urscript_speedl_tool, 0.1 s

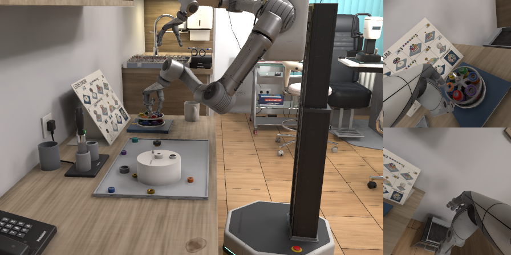R -118 195 2151, 0 100 0, -96 0 27, 104, tips 9 -10 133, 25 112 135, 7 113 135, -11 113 131. L -176 469 1778, 2 100 -1, 93 -2 -37, 15, tips 15 -28 134, 16 -73 135, 7 -47 78, -11 -44 70. Base. Camera 574, 0 30 95, 100 -1 0

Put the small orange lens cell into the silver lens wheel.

speedl(in_tool([0.000, 0.000, 0.000, 0.00, 0.00, 0.00]), a=5) # right
rq_move(0) # right
set_thumb([0.000, 0.000, 0.000]) # right
set_index([0.000, 0.000, 0.000]) # right
set_middle([0.000, 0.000, 0.000]) # right
set_ring([0.000, 0.000, 0.000]) # right
speedl(in_tool([-0.152, 0.142, -0.018, 0.05, 0.08, -0.13]), a=5) # left
rq_move(217) # left
set_thumb([0.000, 0.000, 0.000]) # left
set_index([0.000, 0.000, 0.000]) # left
set_middle([0.000, 0.000, 0.000]) # left
set_ring([0.000, 0.000, 0.000]) # left
set_base([0.000, 0.000, 0.00])
